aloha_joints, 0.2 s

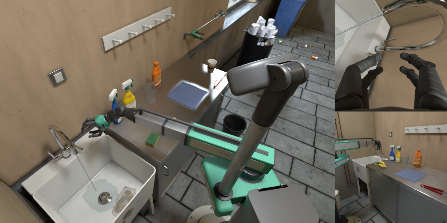R joints -58 108 148 46 -47 -47, 422 835 545, -8 86 -50, 13 51 85, 40, tips 18 -28 146, 18 28 147, -18 28 147, -18 -28 147. Torso joints 889. Camera -379 512 1472, 69 -13 -71, -16 -99 3
[-1.009, 0.108, 0.148, 0.807, -0.814, -0.813, 0.31, 0.018, -0.028, 0.146, 0.018, 0.028, 0.147, -0.018, 0.028, 0.147, -0.018, -0.028, 0.147, 0.889]

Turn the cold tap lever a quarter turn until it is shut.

[-1.025, 0.119, 0.158, 0.807, -0.798, -0.805, 0.32, 0.018, -0.028, 0.146, 0.018, 0.028, 0.147, -0.018, 0.028, 0.147, -0.018, -0.027, 0.147, 0.889]
